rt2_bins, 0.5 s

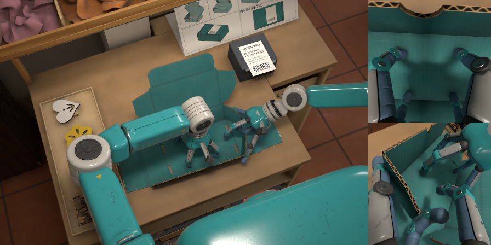R 406 -52 29, -1 84 -54, 100 1 -2, 126, tips 0 -85 117, 23 0 124, 0 95 110, 17 0 79. L 411 52 14, 1 -1 -100, -73 68 -1, 100, tips 0 58 123, 56 0 122, 0 -55 123, -61 0 123. Base. Camera -56 225 1168, 43 -13 -89, -33 -94 -2

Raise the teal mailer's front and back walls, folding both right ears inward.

0 128 128 128 128 128 128 0 128 129 128 128 128 128 128 128 128 128 128 128 128 128 128 128 128 128 52 128 128 128 128 128 128 128 128 128 128 128 128 128 128 128
